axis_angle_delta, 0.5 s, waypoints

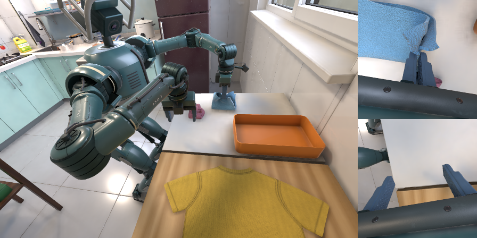R 350 -177 883, -4 24 -97, 99 10 -1, 85. L 517 60 840, -1 -5 -100, -6 -100 5, 5. Base. Camera 479 -653 1269, -22 75 -62, 97 19 -12

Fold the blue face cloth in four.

right position: 0.9 5.6 -0.6; rotation: -0.92 0.39 0.06 0.1; gripper: 11.0
left position: 0.5 9.7 -1.2; rotation: -1.00 0.07 0.02 13.4; gripper: 0.0
base: 0.0 0.0 0.0
